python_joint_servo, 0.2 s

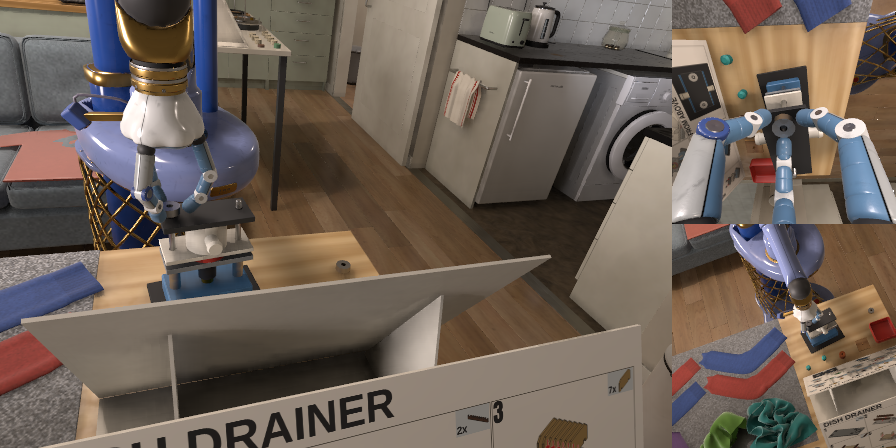R joints 37 21 16 102 -7 58 -144, 467 -175 974, 0 0 -100, -60 80 0, 31, tips 0 -24 146, 20 12 147, -20 12 147. Torso joints 504. Base. Camera 980 -381 1285, -61 61 -52, 65 75 12
arm.servo_j([0.638, 0.366, 0.287, 1.779, -0.118, 1.016, -2.521])
arm.gripper.move(0.031)
arm.move_thumb(0.000, -0.024, 0.146)
arm.move_index(0.020, 0.012, 0.147)
arm.move_middle(-0.020, 0.012, 0.147)
torso.move(0.504)
base.move(0.000, 0.000, 0.000)

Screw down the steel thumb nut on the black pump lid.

arm.servo_j([0.697, 0.376, 0.361, 1.782, -0.154, 1.014, -2.892])
arm.gripper.move(0.032)
arm.move_thumb(0.000, -0.024, 0.147)
arm.move_index(0.021, 0.013, 0.147)
arm.move_middle(-0.021, 0.012, 0.147)
